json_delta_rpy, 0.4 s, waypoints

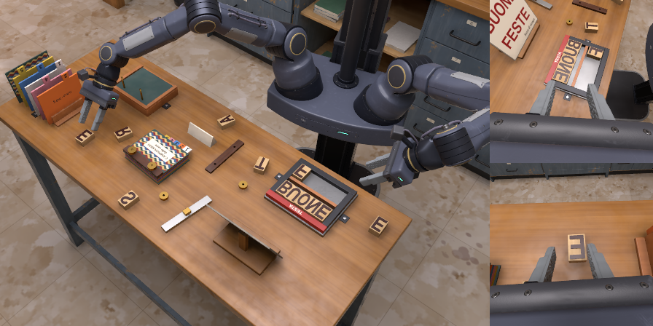R 544 -656 62, 68 -13 -72, -19 -98 0, 46. L 512 187 217, 0 -66 -75, -100 0 0, 46. Base. Camera 1305 212 1143, -58 -26 -77, -41 91 0

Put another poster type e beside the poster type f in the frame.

{"right": {"position": {"x": 14.8, "y": -12.8, "z": -20.3}, "rotation": {"roll": 0.3, "pitch": -0.3, "yaw": -1.8}}, "left": {"position": {"x": 0.1, "y": 0.0, "z": 0.0}}, "base": {"forward": 0.2, "left": 0.1, "turn_left": 0.0}}
